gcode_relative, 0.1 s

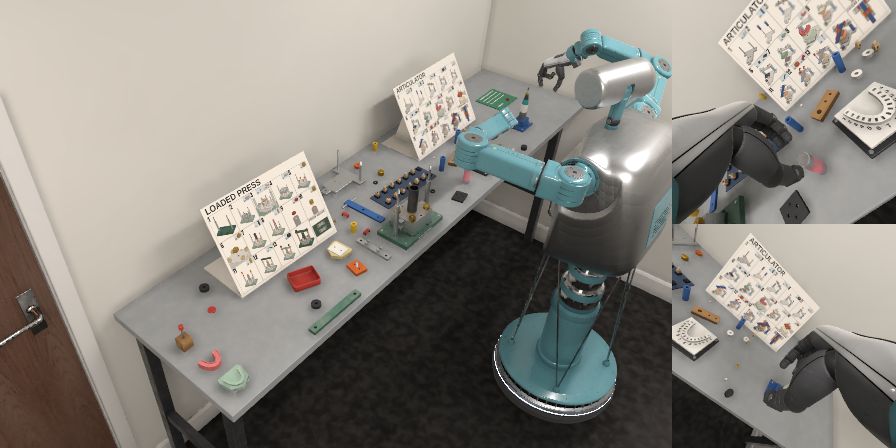R 429 -350 297, 1 -1 -100, 100 0 1, 25, tips 15 19 124, 15 74 126, 7 43 74. L 512 -1 123, 0 0 -100, -100 -1 0, 39, tips 15 -20 125, 24 -73 125, 7 -74 125. Base. Camera -380 1729 1388, 51 -57 -64, -74 -67 0

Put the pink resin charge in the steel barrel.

T1 G91 G1 X0.0 Y0.0 Z0.0 A0.0 B0.0 C0.0 S24.4
T2 G91 G1 X1.0 Y0.6 Z-11.1 A0.0 B0.0 C0.0 S38.2
